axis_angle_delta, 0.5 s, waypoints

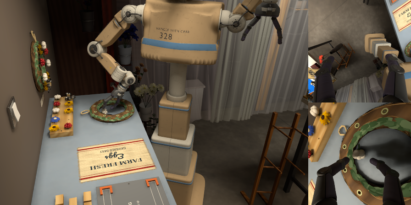R 114 -408 905, 19 -52 -83, -82 39 -43, 51, tips 0 -34 146, 0 34 147. L 274 385 1442, 0 0 -100, 0 -100 0, 126, tips 0 75 146, 0 -74 147. Base. Camera 1487 227 1719, -86 -21 -46, -25 97 3

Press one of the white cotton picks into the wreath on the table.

right position: 0.0 -0.6 -0.8; rotation: -0.94 0.05 0.33 3.0; gripper: 5.1; thumb: 0.0 0.0 0.0; index: 0.0 0.0 0.0
left position: -0.1 0.0 0.0; rotation: 0.07 -0.99 -0.13 0.1
base: 0.0 0.0 0.0
